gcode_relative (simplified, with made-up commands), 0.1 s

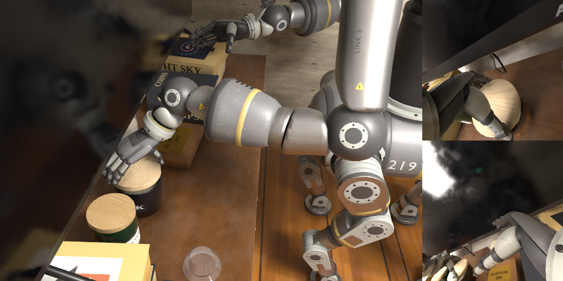R 530 -17 251, 35 90 -25, 94 -34 10, 81, tips 13 -10 103, 18 89 104, 3 90 105, -11 90 102, -24 88 86. L 648 286 97, 7 -8 -99, -86 -50 -2, 81, tips 12 17 100, 18 -94 102, 4 -96 102, -10 -93 100, -24 -86 87. Camera 402 858 643, 11 -78 -62, -99 -14 0

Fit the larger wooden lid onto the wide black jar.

T1 G91 G1 X0.0 Y0.1 Z0.0
T2 G91 G1 X-0.3 Y-0.1 Z-1.8 A-0.4 B-0.6 C0.0 S80.5
